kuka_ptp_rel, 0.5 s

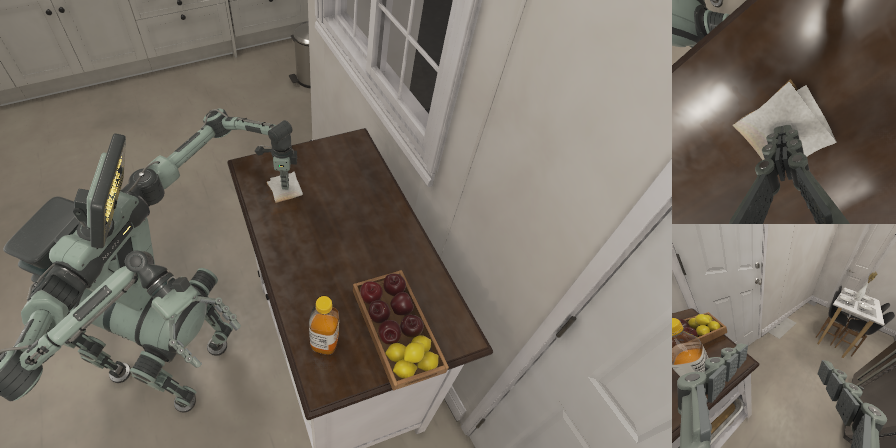R joints 134 43 -94 104 -113 92 72, 627 -223 1209, 84 -27 -47, -31 -95 0, 100. L joints 90 83 -66 101 95 -114 40, 438 471 929, 0 0 -100, -34 94 0, 0. Torso joints 268. Camera 1017 -536 2226, -22 56 -80, 93 37 1

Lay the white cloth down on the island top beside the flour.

L: PTP_REL {A1 -0.12, A2 -8.11, A3 0.14, A4 -7.38, A5 -3.31, A6 -0.46, A7 0.03}
L: GRIP(0.3)
